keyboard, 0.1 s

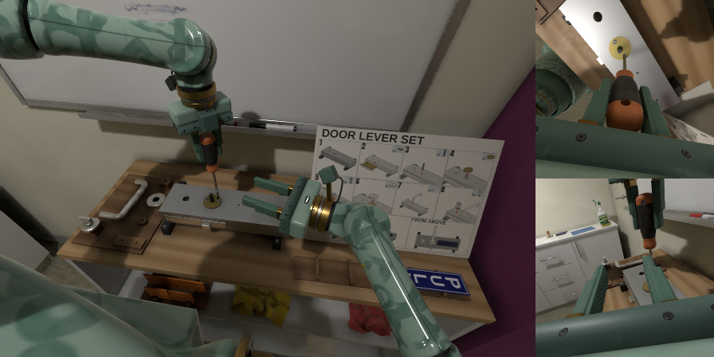R -23 361 338, -92 1 39, 39 -3 92, 44. L -126 338 436, 1 100 -1, 84 0 55, 33. Base. Camera 584, 1 69 72, 100 -1 0

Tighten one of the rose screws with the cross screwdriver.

L> x33
